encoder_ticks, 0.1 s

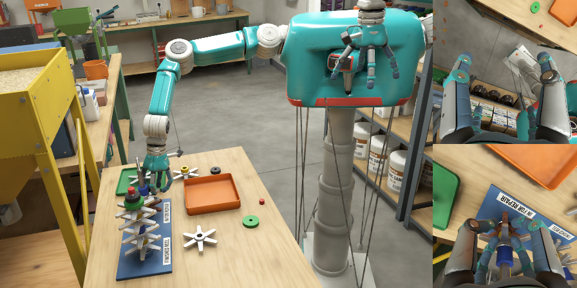R joints 46 83 -76 76 90 -51 2, 425 -623 943, 13 -11 -99, 99 6 12, 34, tips 0 -24 123, 23 0 123, 0 23 123, -23 0 123. L joints 111 24 -68 75 -70 101 -13, 418 -18 1305, 0 0 -100, 0 -100 0, 126, tips 0 73 123, 73 0 123, 0 -73 123, -73 0 123. Torso joints 594. Base. Camera 1358 -209 1597, -87 -19 -46, -17 98 -8
2570,2994,1185,2913,3075,1462,2073,34,0,-24,123,23,0,123,0,23,123,-23,0,123,3307,2324,1270,2902,1250,3195,1902,126,0,73,123,73,0,123,0,-73,123,-73,0,123,594,0,0,2048

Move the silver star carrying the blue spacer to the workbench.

2572,2984,1188,2889,3083,1458,2055,32,0,-22,123,22,0,123,0,21,123,-22,0,123,3307,2324,1270,2902,1250,3195,1902,126,0,73,123,73,0,123,0,-73,123,-73,0,123,594,0,0,2048
